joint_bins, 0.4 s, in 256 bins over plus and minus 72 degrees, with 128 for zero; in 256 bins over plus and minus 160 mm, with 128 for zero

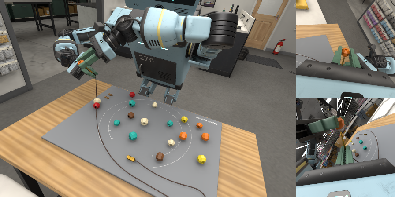R joints 86 65 -64 120 -18 22 -49, 492 -119 162, 29 96 1, 74 -22 -64, 4. L joints 148 12 -101 104 66 -46 83, 537 -128 222, 56 -58 -60, -56 -79 25, 23. Torso joints 326. Base. Camera 961 307 475, -78 -29 -56, -42 90 11

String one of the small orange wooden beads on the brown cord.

128 128 128 128 128 128 128 0 128 128 128 129 127 128 129 2 128 128 128 128
